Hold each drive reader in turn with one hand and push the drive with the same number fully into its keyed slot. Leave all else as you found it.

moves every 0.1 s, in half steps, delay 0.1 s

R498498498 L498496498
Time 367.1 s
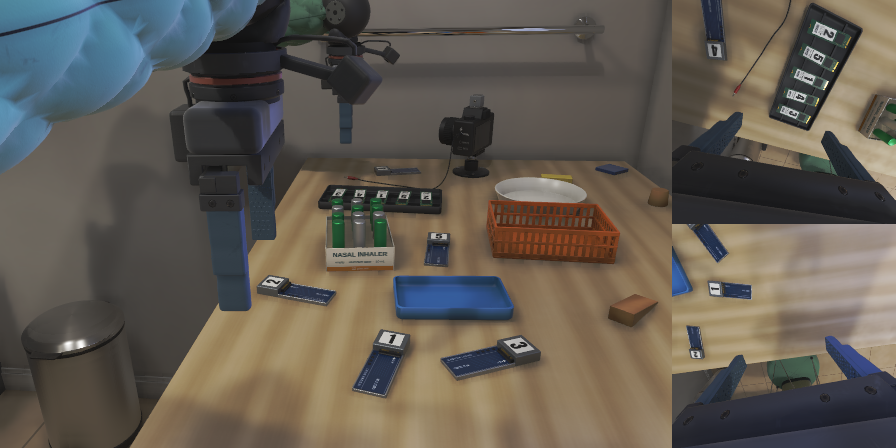C522 R484548348500600500497500400110e450510228 L503559512500600500497500400110e385522555

R502498502500506498500 L500496498500494502500
R507498507500516496460 L504496498500486504460
R516496520499534494460 L512496495499470508460
R528498533499554490463 L519496494497452514460
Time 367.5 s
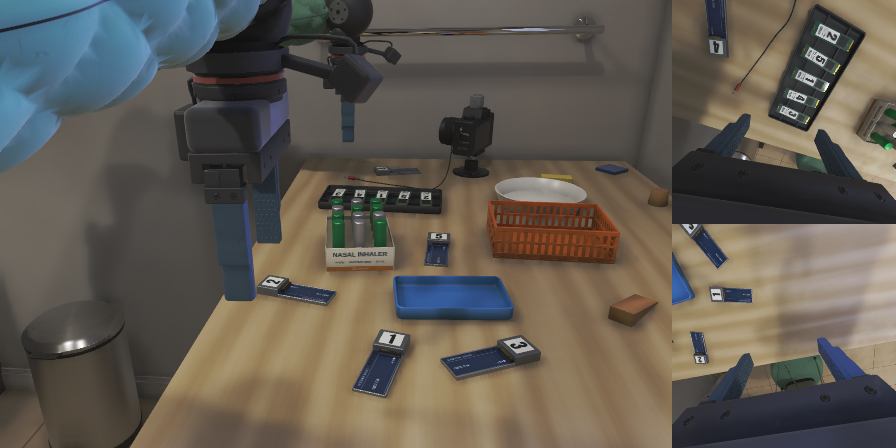C522 R486548350502600499485500401070e451509230 L505559512497600499508500400070e388521554

R539498542497568488500 L525498493496438519462
R543498548495578486500e538474572 L527496493494430521500
R543498550493582487500e539468580 L527496493490426521500
R542502552491584487500e540468590 L529498493488424519500
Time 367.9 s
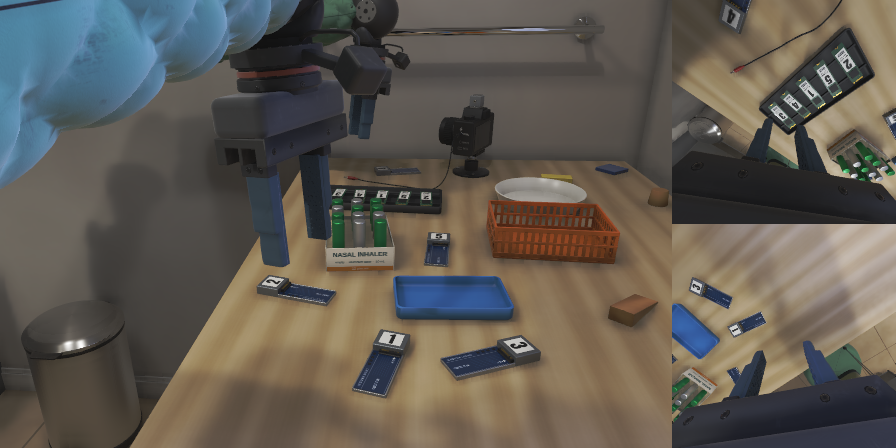C522 R495548360508599492436499423053e458503243 L511560511485598490554500416032e398520551

R544520552489584487500e542486596 L529510493486424516500
R543538550487582489500e543500602 L527526493483426514500
R543560550485582494500e538484609 L527546493481430510500
R545576549485584496500e534486615 L527566491481434508500
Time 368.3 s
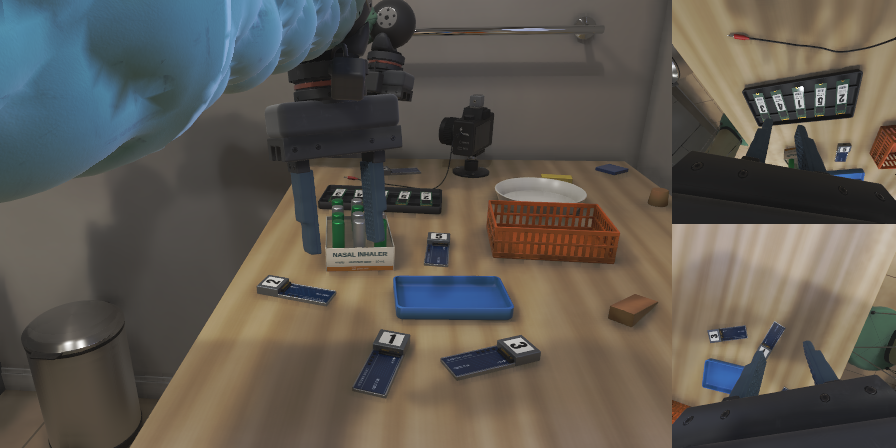C522 R504556371505597478404499473053e465499262 L517566510484594470589500455032e401523549

R543582548485580496500e534512609 L519572494485446506500e502524502
R539588546486574499500 L512572497490462503500e500524500
R532582535490560501500 L506552497494480499500e508514497
R520574522494540501500 L500534496e510516497
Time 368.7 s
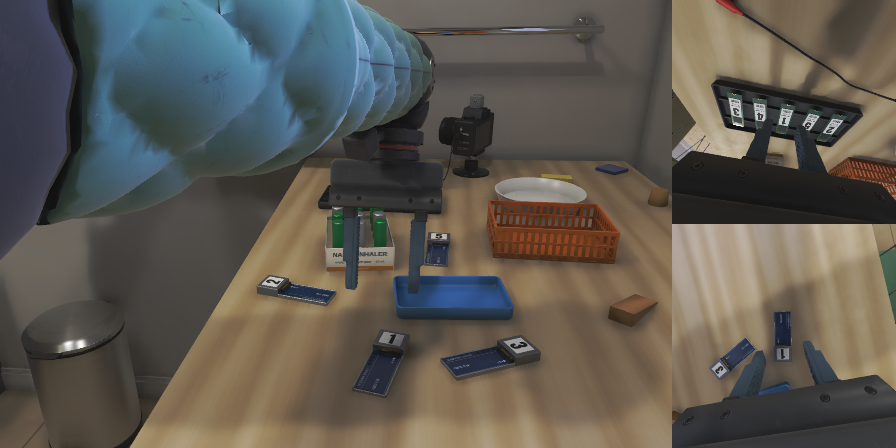C522 R512572380492595468402499521053e470501277 L521579510492591459598501481032e399526550

R509556509498522498500 L498514496e514512495
R500536504 Le515504492
R498516500
hold
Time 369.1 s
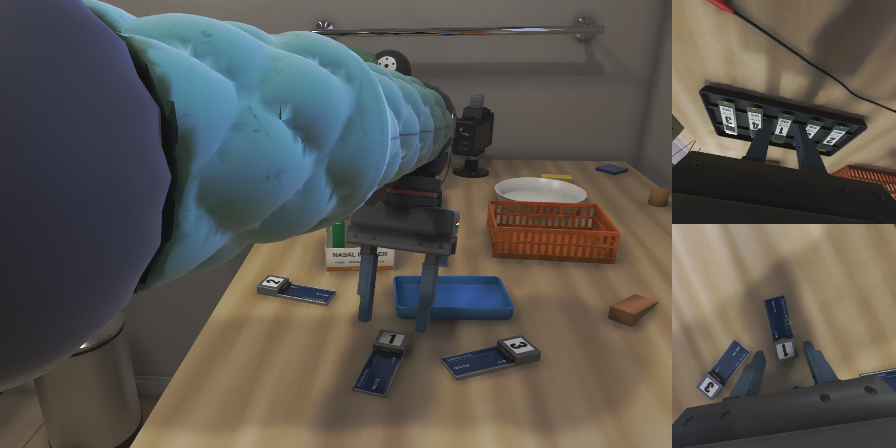C522 R514583382488594468406500535053e472509284 L521583509493590458598500483032e398527551

hold
hold
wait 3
R498496496 L498494496
R498494496 L498492496
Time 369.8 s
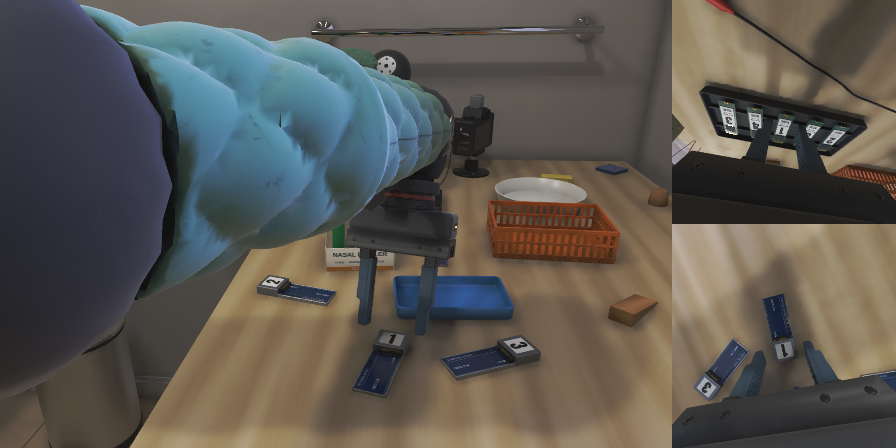C522 R514583382488594468406500534053e472509284 L521583509493590458598500482032e398527550

R498494496 L498492496
hold
hold
R498498498
R498508500 L498504498
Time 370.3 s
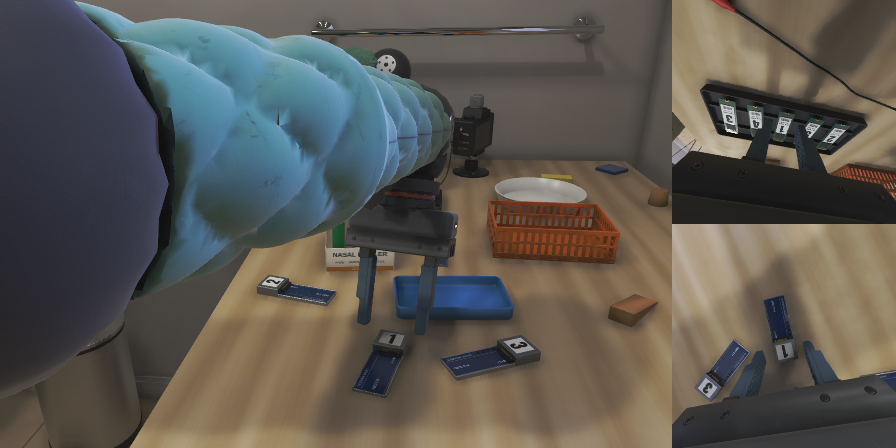C522 R514583382488594468406500534053e472509284 L521582509493590458598500482032e398527551

R498518500 L498514498500498502500
R498522500498500500500 L500516498
R498518498 L500514498
R498508498
